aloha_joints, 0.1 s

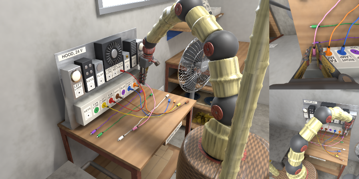R joints 32 23 27 77 9 43 -37, 632 -335 89, 20 1 -98, 1 100 1, 11. Torso joints 169. Camera -63 692 679, 53 -71 -47, -81 -58 -4
[0.551, 0.404, 0.466, 1.350, 0.166, 0.755, -0.653, 0.09, 0.169]

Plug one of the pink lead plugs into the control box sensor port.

[0.559, 0.382, 0.479, 1.372, 0.193, 0.720, -0.682, 0.16, 0.169]
